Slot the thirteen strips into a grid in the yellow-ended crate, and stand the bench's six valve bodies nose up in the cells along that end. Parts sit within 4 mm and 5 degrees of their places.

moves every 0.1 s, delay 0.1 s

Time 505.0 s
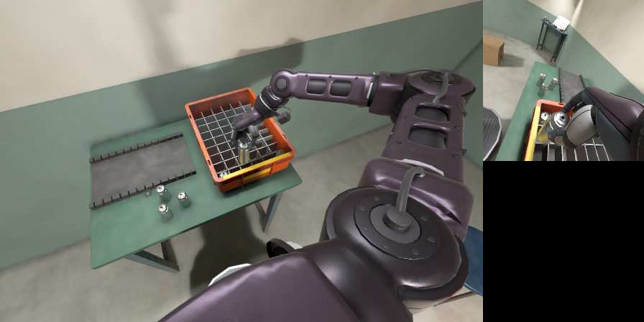C556 R507614343498597476400500507017t516519604i514559606m505537553r492535547l482535543e582557316 E467556

R548501522501508500500
R544504521501507500500t500521494r499501500
R530512514500505499500
R515520507
R504526502
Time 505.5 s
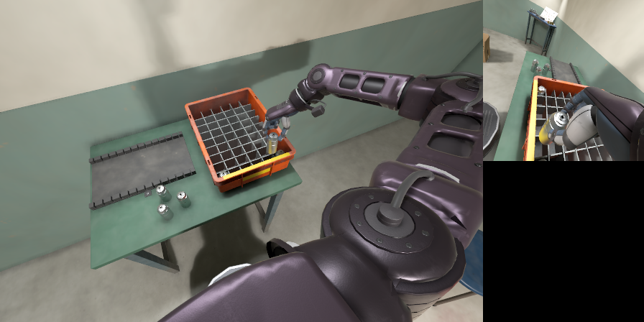C556 R526619352496597476401500517017t516519604i514559606m505537553r491536547l482535543e588556311 E467556

R500527500
R499525498
R500521498
R500512499e497501503
Re498498502
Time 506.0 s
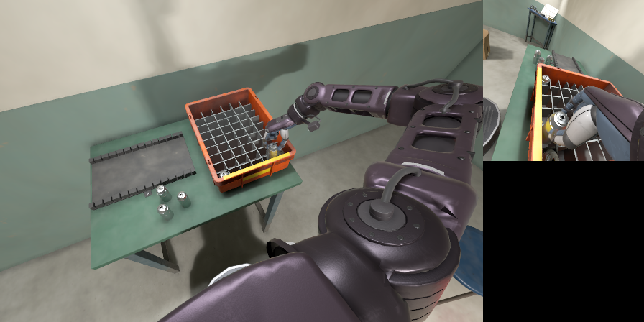C556 R527631352496597476401500517017t516519604i514559606m506537553r491536547l482535543e585559313 E467556

Rt499521494
hold
R499500498
R499503499500500501500
R499507499501500502500
